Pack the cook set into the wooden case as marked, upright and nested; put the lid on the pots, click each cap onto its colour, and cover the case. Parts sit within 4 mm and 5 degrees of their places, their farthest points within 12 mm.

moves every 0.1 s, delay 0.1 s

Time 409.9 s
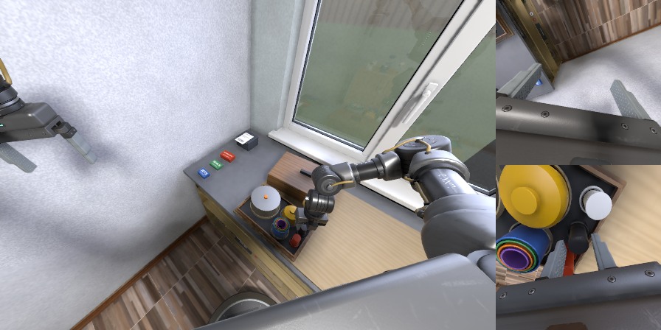C548 R564682322500600500600500491041e616580326 L401573311500600500403500477110e378497253

R500494500
R501487500500499500500
R501475503500493500500
R502468508500486500500
R506472526500482500500
R511483543500481500500e506478500
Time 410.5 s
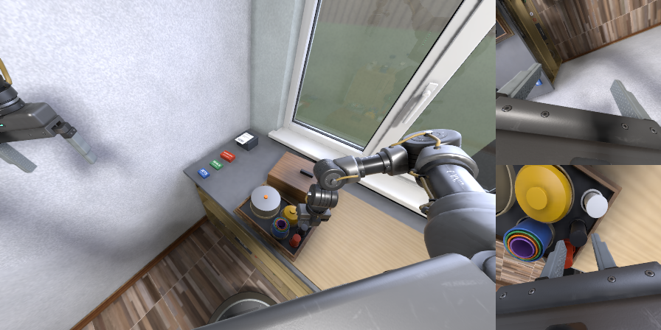C548 R564673324500600500600500500041e618575326 L401573311500600500403500477110e378497253

R515491553500481500500
R515494556500481500500
R515494556500481500500
R514495555500481500500
R514494556500481500500
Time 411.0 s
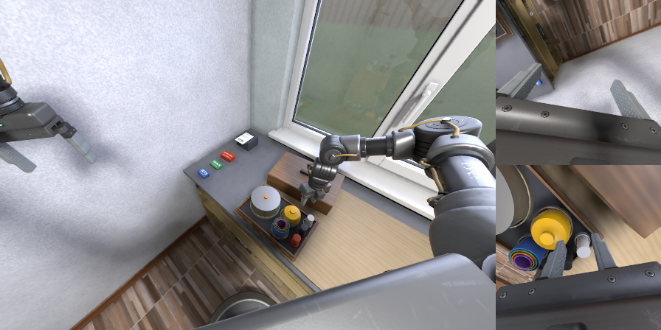C548 R571667348500600500595500533041e618567327 L401573311500600500403500477110e378497253

R514495555501482500500
R515495556501481500500
R515497556501481500500
R514498552501481500500
R513501548501481499500
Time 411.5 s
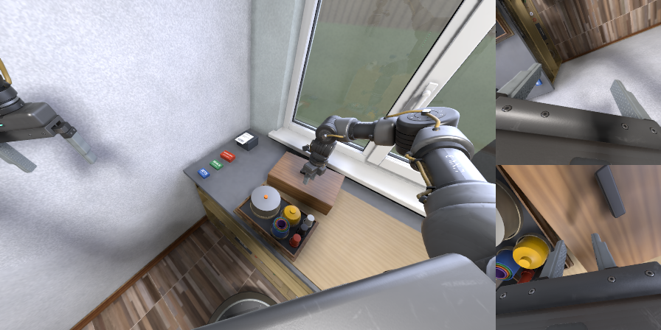C548 R578665379499600499577501564041e605565334 L401573311500600500403500477110e378497253

R510503536501481499500
R506506524500482499500
R503505512500488500500
hold
hold
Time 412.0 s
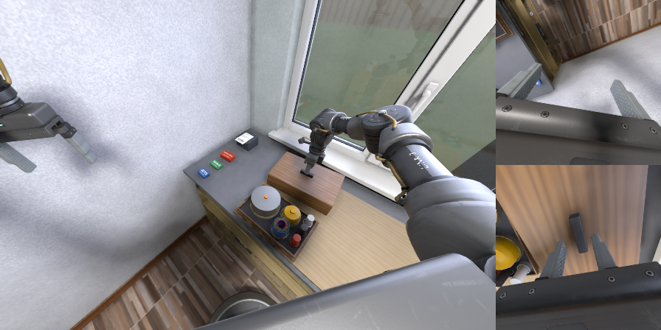C548 R582666393500600499558501582041e593568338 L401573311500600500403500477110e378497253

hold
hold
hold
hold
hold
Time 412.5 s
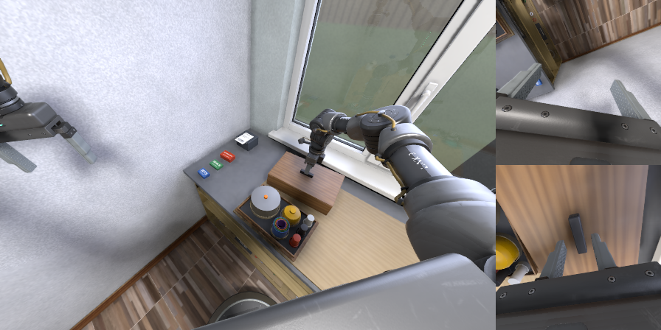C548 R582666393500600500558501582041e593568339 L401573311500600500403500477110e378497253

hold
R500510499
R500520500
R500521500
R500513501
R500507500
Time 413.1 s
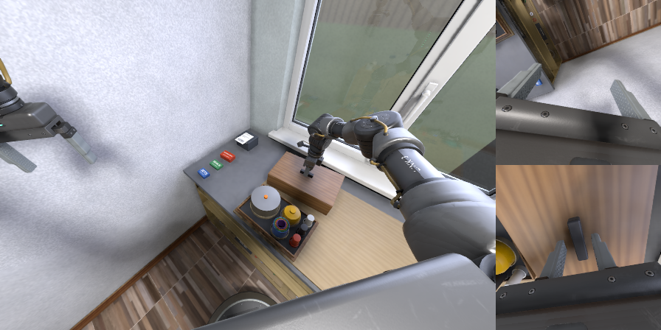C548 R582673393500600499558501582041e590573339 L401573311500600500403500477110e378497253

R500505499501500499460
R500503499
R500502499500500500500
R500501500
hold
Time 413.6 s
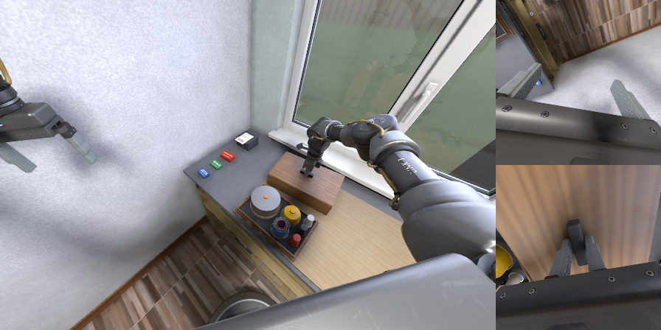C548 R582675393500600500558500582018e590574339 L401573311500600500403500477110e378497253

hold
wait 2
R499495500
R499488500
R500474500
R501462500
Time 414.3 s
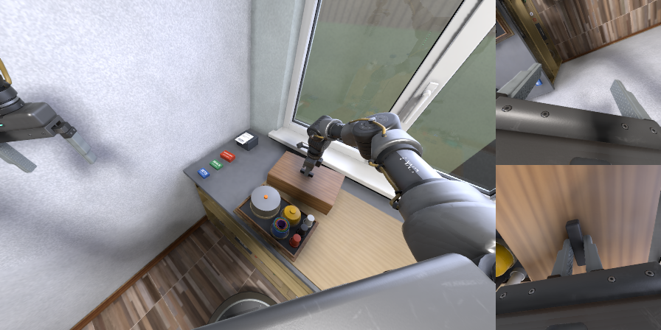C548 R581672392500600500558500582018e590573338 L401573311500600500403500477110e378497253

R500449500
R499443499e514458498
R497441498500501500500
R494445494500502500500
R484458482500503500500
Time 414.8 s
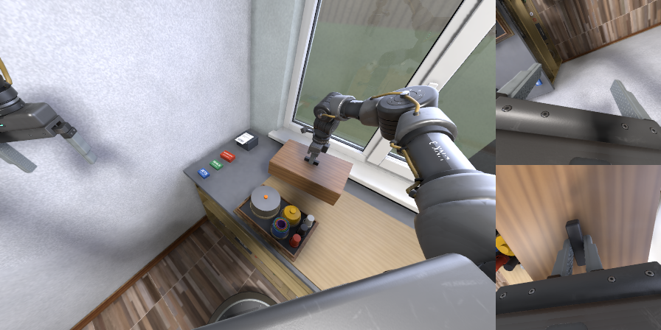C548 R581648392500600500558500581018e597556338 L401573311500600500403500477110e378497253

R473473469
R466486460500502501500
R463493458500502501500
R462497458500502501500
R461498458499502500500
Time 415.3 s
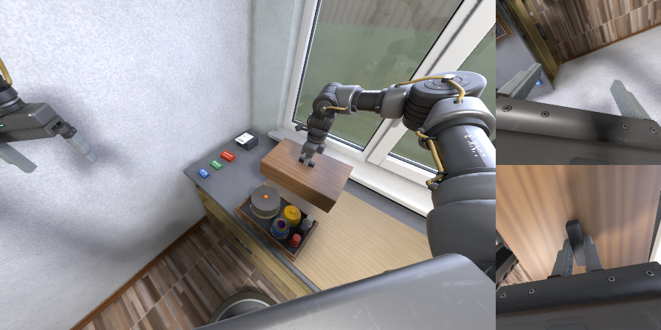C548 R567638376500600501562499578018e605547334 L401573311500600500403500477110e378497253

R462498458499502500500e495498502
R461497458e489495504
R461497457500501501500e483488505
R462498457499502501500e478490507
R464504459499502500500e475497509
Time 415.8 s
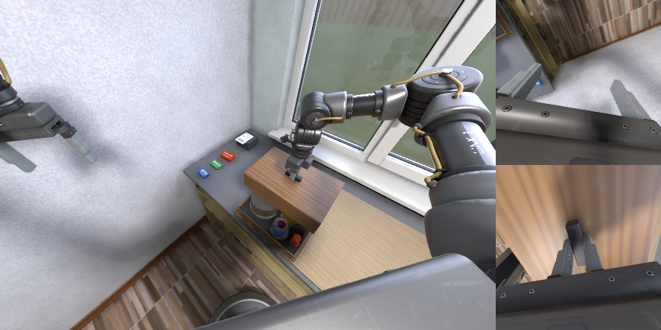C548 R548638355500600501565499576018e602545335 L401573311500600500403500477110e378497253

R468513464499502500500e473508510
R479530476e480520509
R492543490e490536506
R500550498e494542504
R501546500e494536503
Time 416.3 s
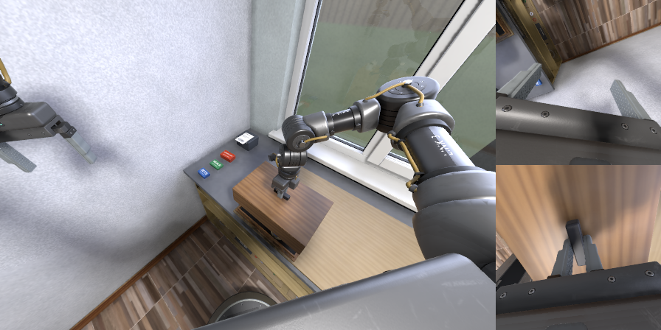C548 R538650343500600500567500574018e592551339 L401573311500600500403500477110e378497253

R501535500e496526501
R500525499e497519500
R499511499e499508500
R499502500e499502500
Re501499500
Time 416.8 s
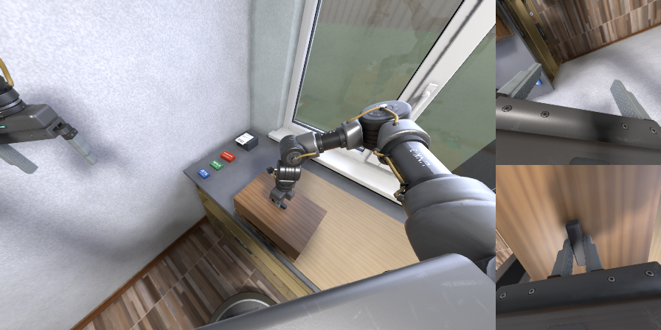C548 R538666343500600500567500574018e590565339 L401574311500600500403500477110e378497253

R501498500
hold
hold
hold
R500502499
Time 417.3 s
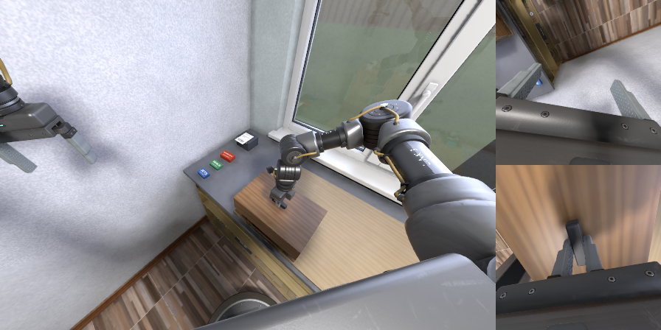C548 R538666343500600500567500574018e590565339 L401574311500600500403500477110e378497253

R500506499
R500511499
R500513500
R500512500
R500509500
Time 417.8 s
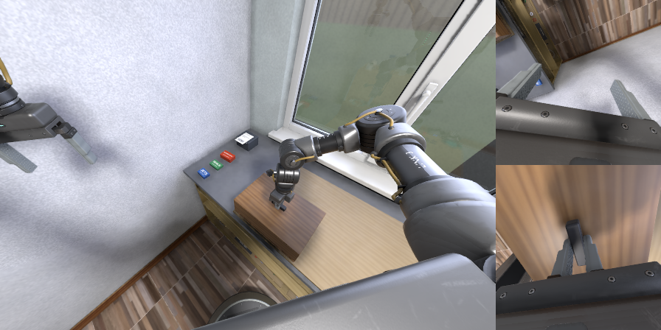C548 R538671343500600500567500574018e589568339 L401574311500600500403500477110e378497253

hold
R500500499
hold
hold
R500502499500500500518
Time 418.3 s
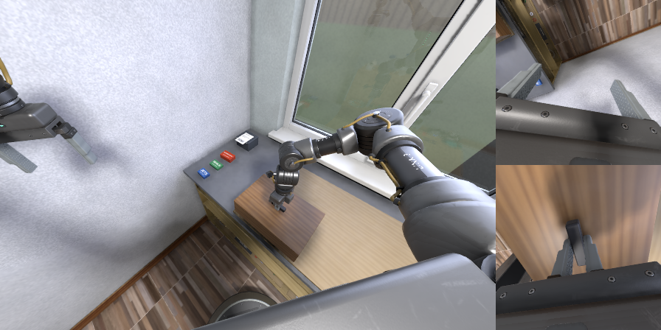C548 R538672343500600500567500574018e589570339 L401574311500600500403500477110e378497253

hold
hold
hold
hold
hold
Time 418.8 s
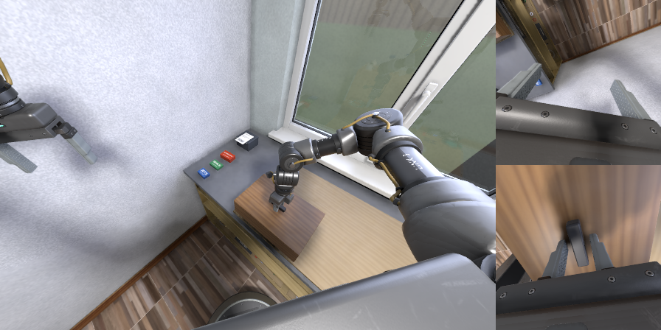C548 R538673343500600500567500574036e589570339 L401574311500600500403500477110e378497253

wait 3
R500495500
R500489500
R500479499
R499472497
R497466490e502475501
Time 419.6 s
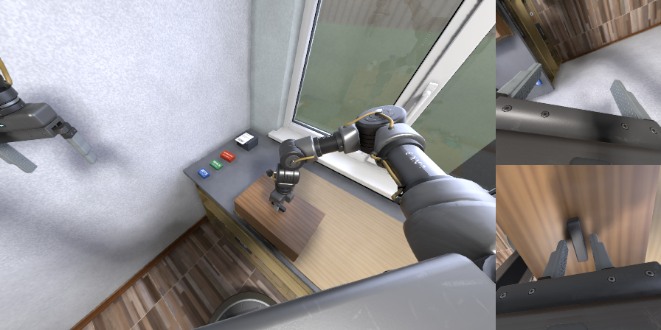C548 R538669342500600500567500574036e590568339 L401574311500600500403500477110e378497253

R496463483e501472501
R494464475
R493468472
R494477474
R495485480
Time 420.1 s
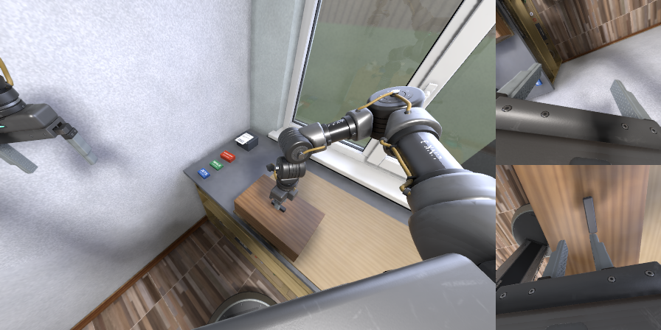C548 R536652334500600500567500574036e590556340 L401574311500600500403500477110e378498253

R497494489
hold
R500500500
hold
hold
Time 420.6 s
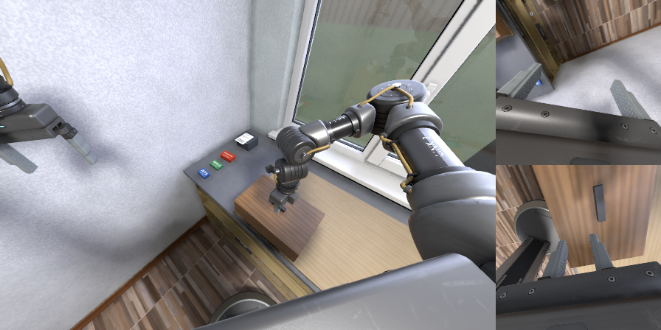C548 R535648328500600500567500574036e588554340 L401574311500600500403500477110e378497253

hold
hold
hold
hold
hold
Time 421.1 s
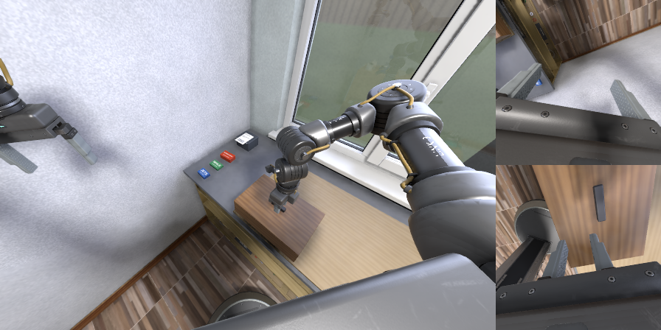C548 R535648328500600500567500574036e588553340 L401574311500600500403500477110e378498253

hold
R500500499
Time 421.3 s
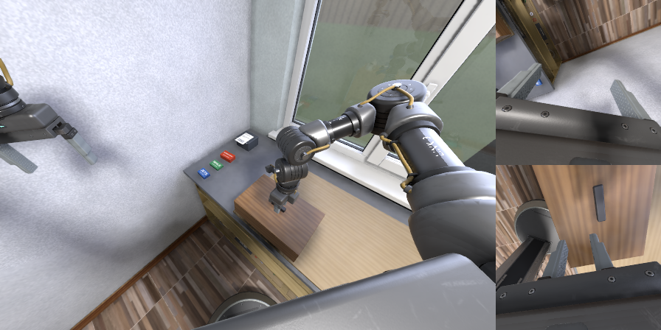C548 R535648328500600500567500574036e588553340 L401574311500600500403500477110e378497253

hold
hold
hold
hold
hold
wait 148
done
